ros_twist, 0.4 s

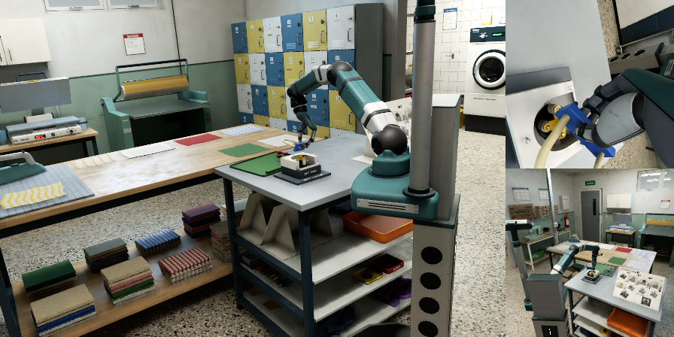R 507 -323 159, 31 29 -90, -95 2 -32, 6, tips 15 37 124, 23 59 125, 6 58 125. Base. Camera -216 1397 624, 48 -83 -29, -87 -48 -8

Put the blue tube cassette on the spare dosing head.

twist: {linear: {x: -0.072, y: 0.028, z: -0.001}, angular: {x: -0.14, y: 0.57, z: -0.79}}
gripper: {position: 0.000}
thumb: {thumb_x: -0.002, thumb_y: -0.001, thumb_z: 0.000}
index: {index_x: 0.000, index_y: 0.000, index_z: 0.000}
middle: {middle_x: 0.000, middle_y: 0.000, middle_z: 0.000}
cmd_vel: {linear: {x: 0.000, y: 0.000}, angular: {z: 0.000}}
